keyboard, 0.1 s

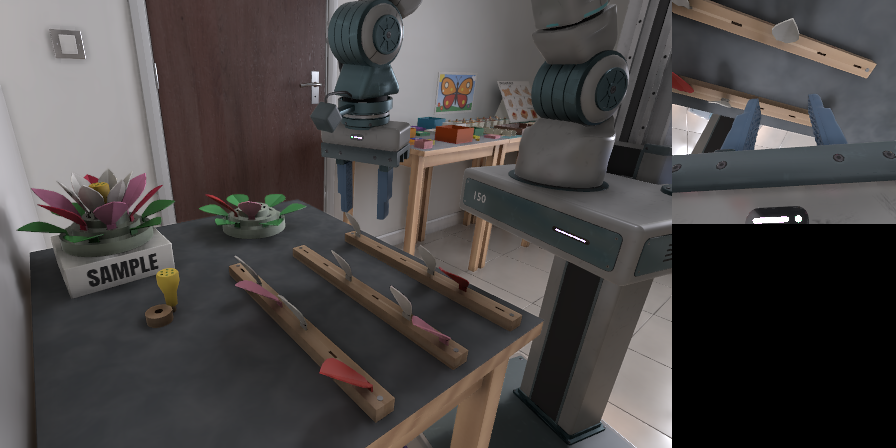R 45 180 527, 5 99 10, -87 -1 49, 47. Base. Camera 1080, 1 37 93, 100 -2 0

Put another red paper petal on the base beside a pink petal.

> d19 f1 s13 e4
